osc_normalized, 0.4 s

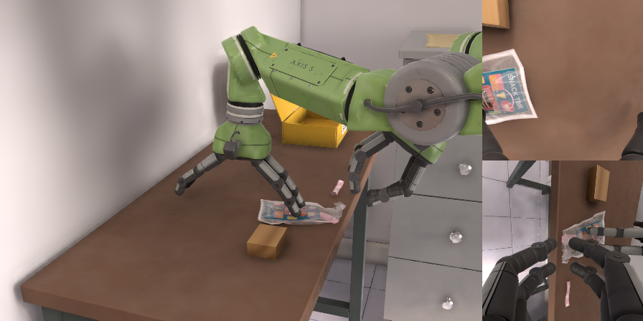R 488 86 840, 49 36 -80, 73 34 60, 14, tips 18 -14 147, 18 16 147, -18 17 147, -18 -17 147. L 678 175 793, 7 7 -100, 90 42 9, 126, tips 18 101 127, 18 -102 129, -18 -102 128, -18 102 129. Base. Camera 138 773 1175, 62 -70 -35, -76 -65 -3

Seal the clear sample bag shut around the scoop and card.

[-0.038, -0.006, -0.066, -0.065, -0.056, -0.001, 1.00, 0.000, 0.044, 0.000, 0.000, -0.043, 0.001, 0.000, -0.036, 0.000, 0.000, 0.036, 0.000, 0.000, 0.000, 0.000, 0.000, 0.000, 0.000, -1.00, 0.000, 0.000, 0.000, 0.000, 0.000, 0.000, 0.000, 0.000, 0.000, 0.000, 0.000, 0.000, 0.000, 0.000, 0.000]
